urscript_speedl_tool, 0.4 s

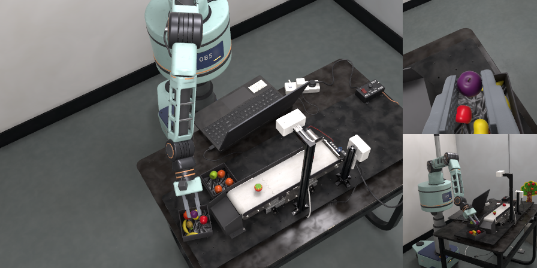R -154 1359 663, 16 56 -81, -98 0 -20, 23. Camera 1460, -8 80 59, 100 10 0

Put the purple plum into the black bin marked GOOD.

speedl(in_tool([-0.099, 0.001, 0.072, -0.01, 0.01, 0.00]), a=5)
rq_move(255)
